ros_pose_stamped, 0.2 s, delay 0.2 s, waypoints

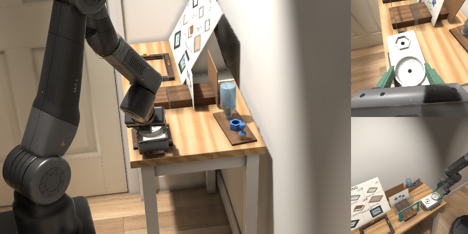R 398 318 71, 26 63 -73, 94 -33 5, 70. Base. Camera 114 -1154 989, 21 83 -51, 96 -27 -5
pose: {position: {x: 0.3982, y: 0.3180, z: 0.0708}, orientation: {x: -0.753, y: -0.546, z: -0.311, w: 0.192}}
gripper: {position: 0.0700}
base: {forward: 0.0000, left: 0.0000, turn_left: 0.000}

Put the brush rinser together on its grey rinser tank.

pose: {position: {x: 0.3974, y: 0.3173, z: 0.0677}, orientation: {x: -0.763, y: -0.544, z: -0.287, w: 0.199}}
gripper: {position: 0.0600}
base: {forward: 0.0007, left: -0.0001, turn_left: 0.000}
